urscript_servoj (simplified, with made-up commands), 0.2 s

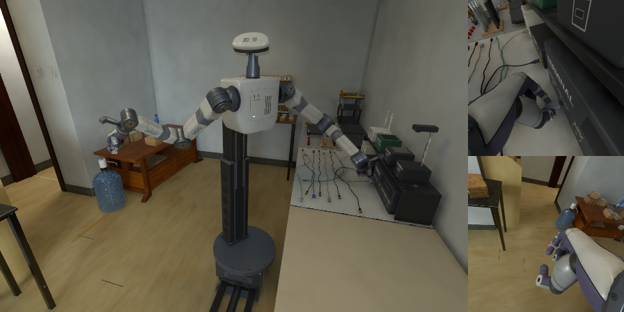R joints -44 15 103 109 8 -106 87, -191 -693 287, 5 -33 -94, -99 -13 0, 11, tips 17 28 106, 17 66 108, 7 43 74, -10 40 66, -21 39 59. L joints 30 49 -53 73 18 -89 162, 504 546 42, 38 28 -88, 60 -80 0, 5, tips 16 -32 124, 17 -58 125, 6 -45 62, -10 -43 56, -22 -42 51. Torso joints 831. Base. Camera 1029 -828 719, -75 54 -39, 59 81 -1
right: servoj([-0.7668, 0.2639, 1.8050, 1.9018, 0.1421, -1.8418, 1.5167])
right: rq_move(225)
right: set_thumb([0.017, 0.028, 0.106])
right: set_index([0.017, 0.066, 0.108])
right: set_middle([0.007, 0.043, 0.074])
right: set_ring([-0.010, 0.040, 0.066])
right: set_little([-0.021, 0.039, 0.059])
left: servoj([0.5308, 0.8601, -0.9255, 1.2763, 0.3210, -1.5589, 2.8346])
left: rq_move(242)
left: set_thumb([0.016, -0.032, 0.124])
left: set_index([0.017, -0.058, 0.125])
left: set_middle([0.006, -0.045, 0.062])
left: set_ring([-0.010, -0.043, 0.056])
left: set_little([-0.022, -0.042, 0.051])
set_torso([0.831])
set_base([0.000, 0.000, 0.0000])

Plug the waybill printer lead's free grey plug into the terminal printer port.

right: servoj([-0.7667, 0.2638, 1.8047, 1.9033, 0.1418, -1.8428, 1.5170])
right: rq_move(224)
right: set_index([0.018, 0.066, 0.108])
right: set_ring([-0.010, 0.041, 0.066])
left: servoj([0.5326, 0.8583, -0.9252, 1.2708, 0.3200, -1.5561, 2.8324])
left: rq_move(255)
left: set_thumb([0.019, -0.059, 0.113])
left: set_index([0.021, -0.032, 0.112])
